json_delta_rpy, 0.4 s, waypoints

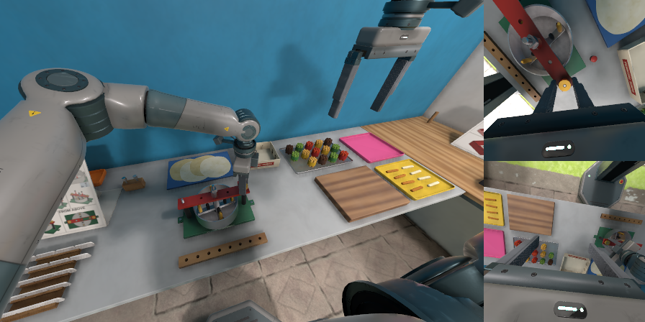R 442 -428 419, 0 0 -100, 0 100 0, 128. L 507 -140 123, 0 1 -100, 90 -44 0, 40. Base. Camera 135 -26 598, 72 -21 -67, -28 -96 0

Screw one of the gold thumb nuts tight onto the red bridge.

{"right": {"position": {"x": -0.1, "y": -0.2, "z": -0.1}}, "left": {"position": {"x": -0.9, "y": -0.5, "z": 0.4}, "rotation": {"roll": 0.1, "pitch": 0.1, "yaw": 0.0}, "grip": 0.00}, "base": {"forward": 0.1, "left": -0.1, "turn_left": 0.0}}
